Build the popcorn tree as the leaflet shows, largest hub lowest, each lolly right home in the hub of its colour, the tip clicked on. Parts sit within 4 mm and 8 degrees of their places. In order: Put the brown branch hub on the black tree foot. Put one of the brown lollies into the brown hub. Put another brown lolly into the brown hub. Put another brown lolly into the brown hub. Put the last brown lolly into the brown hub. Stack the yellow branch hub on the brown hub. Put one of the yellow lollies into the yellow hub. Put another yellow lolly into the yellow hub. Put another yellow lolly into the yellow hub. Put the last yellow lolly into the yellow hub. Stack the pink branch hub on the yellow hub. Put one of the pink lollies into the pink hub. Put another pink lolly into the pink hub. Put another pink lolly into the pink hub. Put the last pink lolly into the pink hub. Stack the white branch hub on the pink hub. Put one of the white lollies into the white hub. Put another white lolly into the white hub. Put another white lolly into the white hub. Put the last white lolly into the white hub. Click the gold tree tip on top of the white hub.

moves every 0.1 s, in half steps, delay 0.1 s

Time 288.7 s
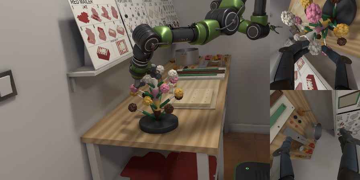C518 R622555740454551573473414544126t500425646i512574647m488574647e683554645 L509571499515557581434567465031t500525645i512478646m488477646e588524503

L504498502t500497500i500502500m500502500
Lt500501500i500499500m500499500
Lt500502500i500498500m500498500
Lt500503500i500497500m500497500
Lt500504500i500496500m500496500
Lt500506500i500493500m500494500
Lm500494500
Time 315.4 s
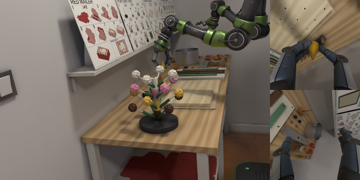C518 R622556741454552572473414544126t500425646i512574647m488574647e683554645 L532580596496599514407502464015t500515644i512484646m488483646e622549553

L458432368500478500500
L459434367500478500500
L461440366500478500500
L463442362502478499500
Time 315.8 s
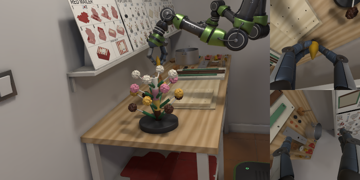C518 R622556741454552572473414544126t500425646i512574647m488574647e683554645 L525570577495599514411502454015t500515644i512484646m488483646e618549549

L467450360502478499500t500478490
L471454355500478500500
L475464354500478500500
L480470351500478500500
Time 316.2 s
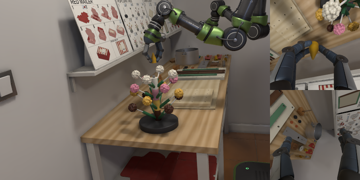C518 R622556741454552572473414544126t500425646i512574647m488574647e683554645 L519562555494599514417503444015t500516644i512484646m488483646e613547545

L486482349500476500500
L492490351500476500500
L497498359500478500500
L502506375500482500500
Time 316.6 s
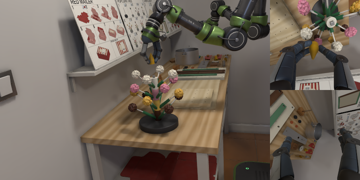C518 R622556741454552572473414544126t500425646i512574647m488574647e684554645 L516559533492599514425504434015t500516644i512484646m488483646e609546538

L503518405500486500500
L504530436500490500500
L503530465
L505524485
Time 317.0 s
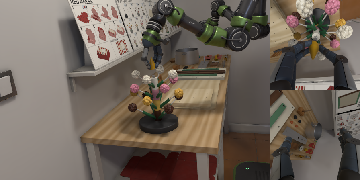C518 R622555741454552572473414544126t500425646i512574647m488574647e684554645 L516562518492599514430504429015t500516644i512484646m488483646e609546533

L502514496
hold
L502502499
hold
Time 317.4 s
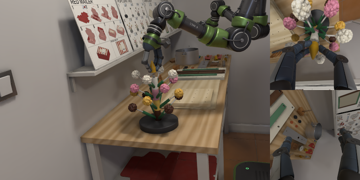C518 R622556741454552572473414544126t500425646i512574647m488574647e683554645 L517565517492599514430504428015t500516644i512484646m488483646e611547533

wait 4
L503498501
L504498502
hold
hold
